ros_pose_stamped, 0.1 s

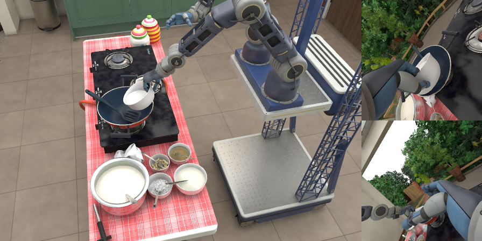R 580 -209 450, 29 95 9, 96 -29 2, 81, tips 13 -10 103, 18 89 104, 3 90 105, -11 90 102. L 756 31 298, 1 -1 -100, -96 29 -1, 0, tips 12 -32 104, 17 -42 105, 4 -42 104, -10 -42 102. Camera 909 1108 1247, -17 -66 -73, -97 24 1
right_pose: {position: {x: 0.5799, y: -0.2089, z: 0.4496}, orientation: {x: -0.538, y: -0.409, z: -0.597, w: 0.433}}
right_gripper: {position: 0.0806}
right_thumb: {thumb_x: 0.0125, thumb_y: -0.0103, thumb_z: 0.1033}
right_index: {index_x: 0.0178, index_y: 0.0890, index_z: 0.1043}
right_middle: {middle_x: 0.0033, middle_y: 0.0896, middle_z: 0.1053}
right_ring: {ring_x: -0.0106, ring_y: 0.0899, ring_z: 0.1022}
left_pose: {position: {x: 0.7560, y: 0.0310, z: 0.2981}, orientation: {x: -0.595, y: 0.804, z: -0.004, w: 0.002}}
left_gripper: {position: 0.0000}
left_thumb: {thumb_x: 0.0125, thumb_y: -0.0321, thumb_z: 0.1037}
left_index: {index_x: 0.0173, index_y: -0.0421, index_z: 0.1051}
left_middle: {middle_x: 0.0042, middle_y: -0.0421, middle_z: 0.1043}
left_ring: {ring_x: -0.0103, ring_y: -0.0418, ring_z: 0.1020}

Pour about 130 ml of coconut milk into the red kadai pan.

right_pose: {position: {x: 0.5799, y: -0.2087, z: 0.4496}, orientation: {x: -0.537, y: -0.409, z: -0.597, w: 0.433}}
left_pose: {position: {x: 0.7571, y: 0.0308, z: 0.2993}, orientation: {x: -0.595, y: 0.804, z: -0.002, w: 0.003}}
left_gripper: {position: 0.0003}
left_thumb: {thumb_x: 0.0165, thumb_y: -0.0641, thumb_z: 0.0847}
left_index: {index_x: 0.0156, index_y: -0.0202, index_z: 0.0923}
left_middle: {middle_x: 0.0042, middle_y: -0.0386, middle_z: 0.1022}
left_ring: {ring_x: -0.0094, ring_y: -0.0353, ring_z: 0.0986}
